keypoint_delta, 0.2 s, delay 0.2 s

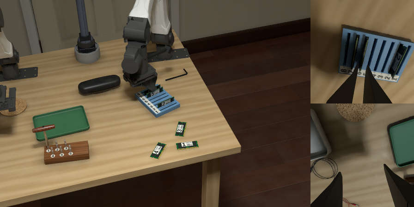R -546 1063 1282, -1 100 7, 98 -1 17, 75. L -58 1127 1443, 0 100 -1, 55 0 -83, 15. Camera 1183, -3 64 77, 100 4 0

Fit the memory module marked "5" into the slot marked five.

R500500500 L500517499498500509503499501
